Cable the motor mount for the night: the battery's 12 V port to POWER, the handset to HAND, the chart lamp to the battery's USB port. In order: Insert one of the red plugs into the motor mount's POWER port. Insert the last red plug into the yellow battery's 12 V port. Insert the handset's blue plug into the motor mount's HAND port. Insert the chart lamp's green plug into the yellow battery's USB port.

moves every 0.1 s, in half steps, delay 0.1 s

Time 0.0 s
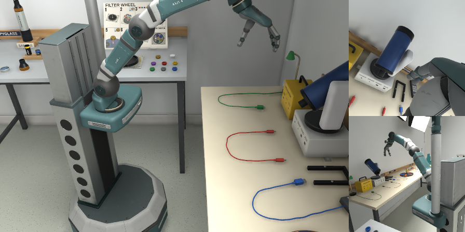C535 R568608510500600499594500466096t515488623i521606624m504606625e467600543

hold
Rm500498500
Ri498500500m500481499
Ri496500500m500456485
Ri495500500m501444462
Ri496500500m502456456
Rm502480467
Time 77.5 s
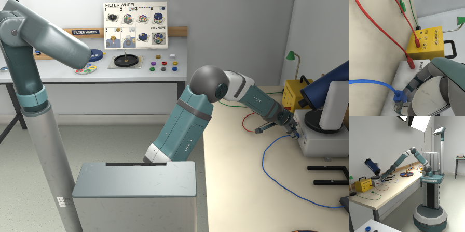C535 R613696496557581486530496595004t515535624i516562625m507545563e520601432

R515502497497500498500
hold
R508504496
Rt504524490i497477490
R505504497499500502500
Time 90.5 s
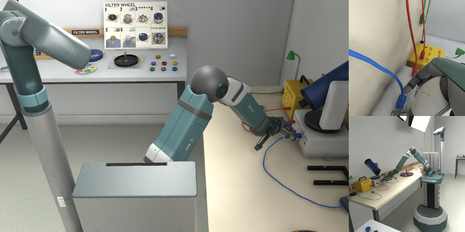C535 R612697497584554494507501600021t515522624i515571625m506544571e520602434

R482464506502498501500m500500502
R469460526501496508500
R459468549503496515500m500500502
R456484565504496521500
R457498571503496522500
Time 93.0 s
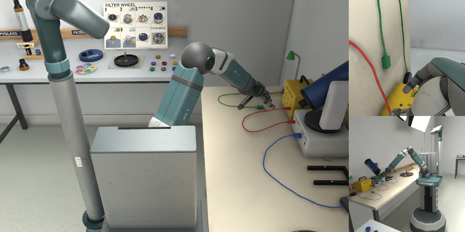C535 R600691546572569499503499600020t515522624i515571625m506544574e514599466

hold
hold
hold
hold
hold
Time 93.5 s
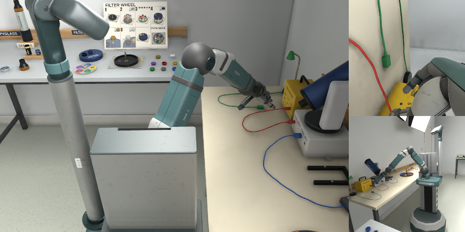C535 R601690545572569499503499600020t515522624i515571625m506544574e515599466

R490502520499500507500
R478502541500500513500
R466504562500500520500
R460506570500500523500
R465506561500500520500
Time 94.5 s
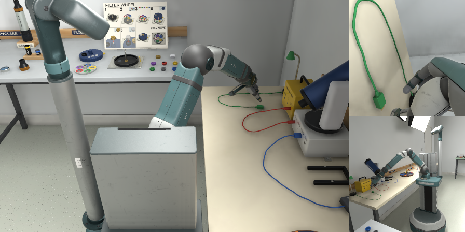C535 R591692562557582498503500600020t515522624i515571625m506544574e515604474

R502518504
R505538507
R509552507
R511554506
R510546503
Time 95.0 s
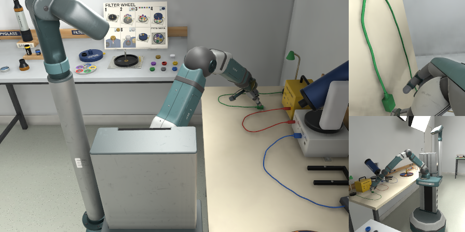C535 R592700563557582498503500600020t515522624i515571625m506544574e517607477

R506532502
R503516500
R500506500
R500504500500500500500
hold
Rt501505500i500496500
R500502500
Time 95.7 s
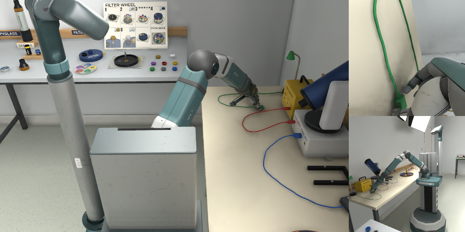C535 R593706564558582498503500600020t515522624i515571625m506544574e519610480

R500500500i500495500
Rt500504500i500495500
Rt500504500i500495500
Ri500495500
Rt501504500i501494500
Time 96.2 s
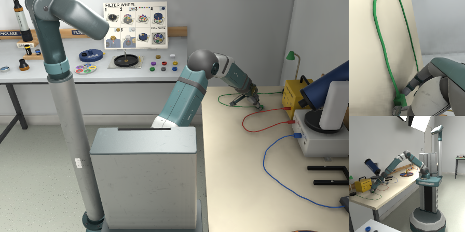C535 R593706564557582498503500600012t515528624i515566626m506544574e519610480

Rt501504500i501494500
R501500498t500504500i501493500
Rt500499500i500497499
Rt500504499i501494498
Rt501508497i502491496m500500497
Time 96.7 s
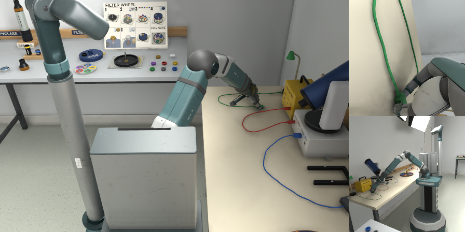C535 R593706564557582498503500600007t515530625i515561626m506544574e519610479

R500498500i501493498
R497480500t500505499i500496499m500500497
R497462500m500500497
R494452501m500500497
R492458501t501505499m500500497
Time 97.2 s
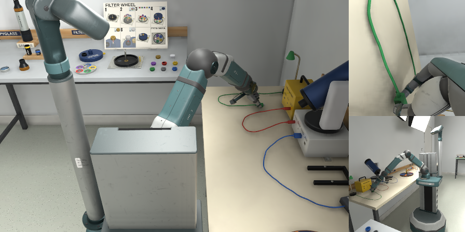C535 R593701563557582498503500600006t515531624i516560626m506544570e517608477

R494472501
R498490499500500500500
R500498500
hold
R502500501
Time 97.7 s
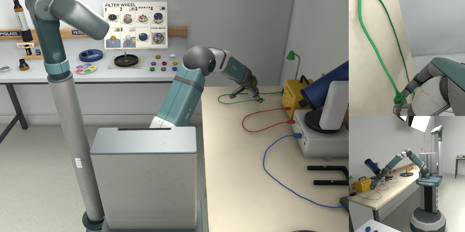C535 R592696564557582498503500600006t515531624i516560626m506544568e516606476

R516502502501498496500
R533506506499498492500
R553508511500496487500
R566510513500496484500
R569510513499496482500m500500499
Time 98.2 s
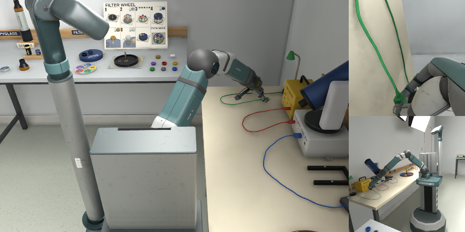C535 R600697565563578499501500600006t515531624i516560626m506544568e519609478

R565508511498496483500t501507498i501494498m500500498
R549504505500498487500t501508498i501493498m500500497
R533502503501500493500t501506498i501494498
R517500501t501505499i501496499
R507500501500500497500
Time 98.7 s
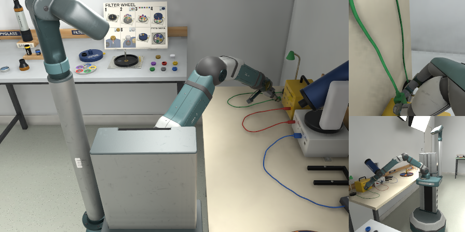C535 R614698568571571500499501600006t515531624i516560625m506544565e526617481

Rm500500501
R498500499t500505499i500496499
hold
R502500497500498497500
R507500495498498493500
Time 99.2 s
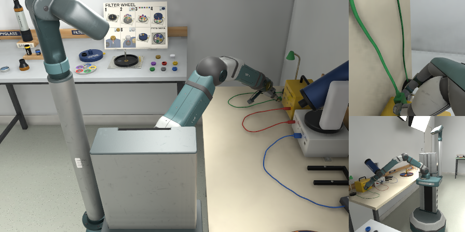C535 R614698567572569500498501600006t515531624i515560626m506544566e526617481

R510500497
R509500502500498497500
R506498502
R506496499500500500500
R506494499t500505498i501494498
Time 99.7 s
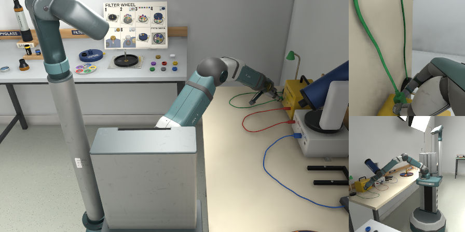C535 R616698567574567501497502600006t516531624i515560626m506544566e527618481

R507494501t500506498i501493498
R506494499t499507498i501492498m500500499
Rt499509498i501492498m500501498
Rt498510497i501491497
Ri502490497m500501498
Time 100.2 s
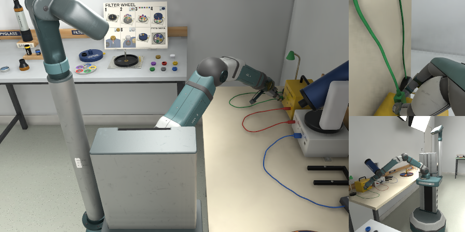C535 R616697567574568500498502600006t517532624i516560626m507545564e527618481

Rt499511497i502488496
R506496499t499514496i502486495
Ri502485495
R505494497501500498500t499515496
R505494497t499515495
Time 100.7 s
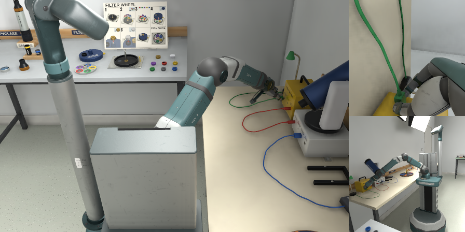C535 R617697567574567500498502600005t517532624i516560626m507545563e527618481

hold
hold
hold
R507498498t499516495i503481493
R508498496500502500500t499518494i504479492
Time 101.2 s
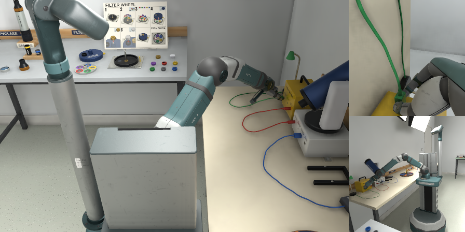C535 R617696567574567500498502600005t517533624i516560626m507545563e527617481

R509498495
R509498495t499519493
Ri501479491
hold
hold
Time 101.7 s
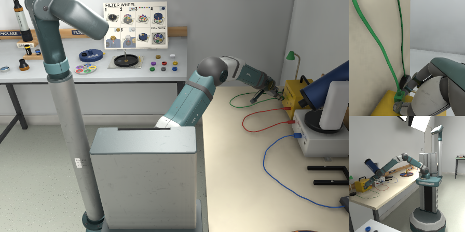C535 R617696566574568500498502600004t516533624i516560625m507545563e527617481

hold
R511498496
R512500497t501523491i505475489
R515500497t501524490i505474488
hold
hold
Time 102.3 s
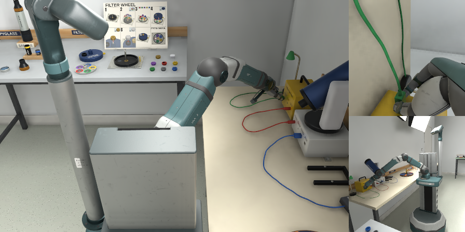C535 R618696566574568500498502600004t516533624i516560625m507545563e527618481

Rt500524490
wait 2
R511500496t501526489i505471486
R514500496t501527489
R515498494500502500500
Rt501527488
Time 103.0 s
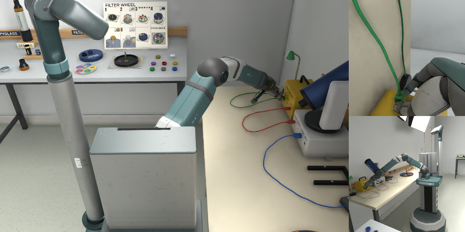C535 R618696566574567500498502600004t516534624i516560625m507545563e528618481

R512500494
hold
hold
R514500496t501528487i506469484
R515500494t501529487
Ri506468484
R516498492501502498500
hold
Rt502529487
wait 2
R519498492t503533484i507465481
Rt503535483i507464480
R522500492i507463479
R522500492
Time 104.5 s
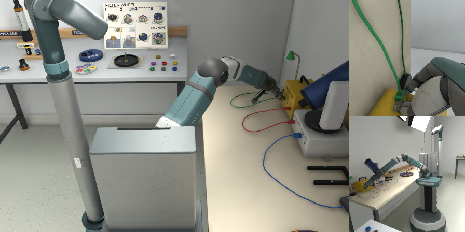C535 R618696566574568499499502600004t517534623i516560625m507545563e528618481

hold
hold
R516500492500502500500
hold
hold
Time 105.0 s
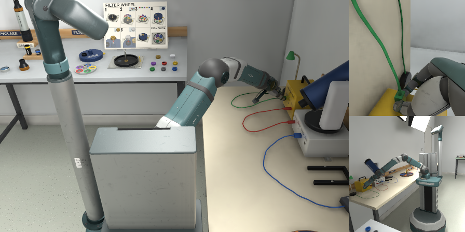C535 R620696566574568499499502600004t517534623i517560625m507545563e529619481

hold
hold
hold
hold
hold
R502500497
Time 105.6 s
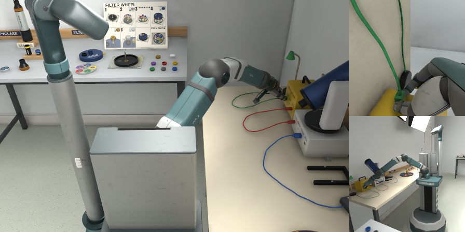C535 R620696566574568499500502600004t517534624i517560625m507545563e529619481

R497500498500500500500
R492500501
R490500503500498500500
R489500504
Rt505536482
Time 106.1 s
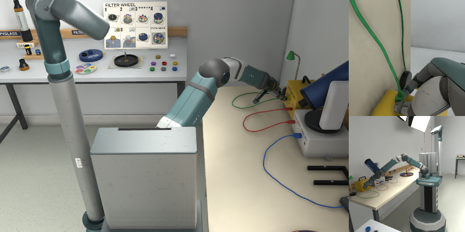C535 R620696566574568499499502600004t515533624i516559625m507545563e528619481

R492498504
hold
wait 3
R496498502
R497498500t504530487i505471485
Rt501512496i502488496
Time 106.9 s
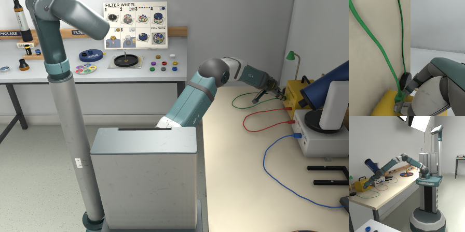C535 R619696566574568499499502600004t516533624i516559625m507545563e528619481

Rt500499500i500501500
R496500502t499497500i499503500
Rt500496500i500505500
Rt500490500i499511500m500500503
Rt500490500i499509500m500499507
Rt499494500m500498508
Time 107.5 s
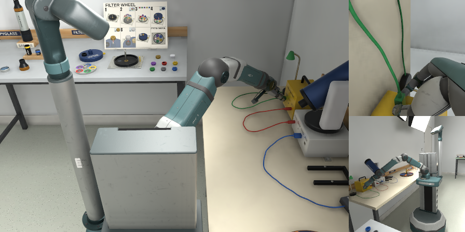C535 R619696566574568500499502600016t516525624i516567626m507545564e528618481

Rt500499500m500499507
Rm500500502
R500496500m500500502
R493480499t500501500m500500502
R481460498500498500500
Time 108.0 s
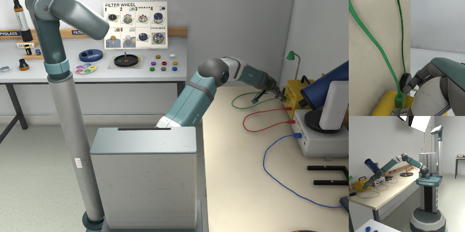C535 R619696566574568500499502600020t515522624i515571625m507544572e527617481

R465444490
R451438482500496500500
R439438470500496500500
R436444462500496500500
R446456465
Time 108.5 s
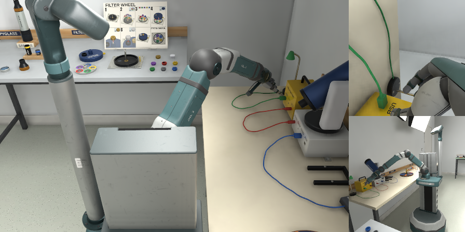C535 R608682563574567502496502600020t515523624i515571625m507544574e519606474

R463468473
R481484488
hold
R500502500
hold
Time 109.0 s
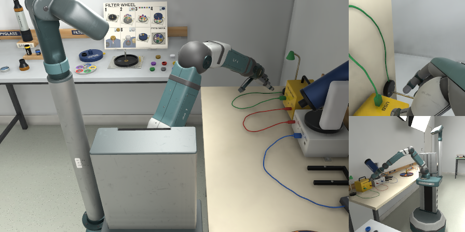C535 R600675557574567503495501600020t515523624i515571625m507544574e512599468

hold
hold
hold
R501500498
hold
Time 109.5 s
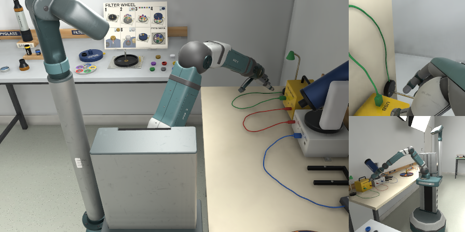C535 R600675557574568503495502600020t515523624i515571625m507544574e512599468

hold
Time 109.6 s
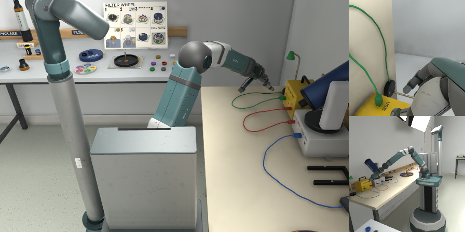C535 R600675557574567503495502600020t515523624i515571625m507544574e512599468

hold
hold
hold
hold
hold
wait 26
done
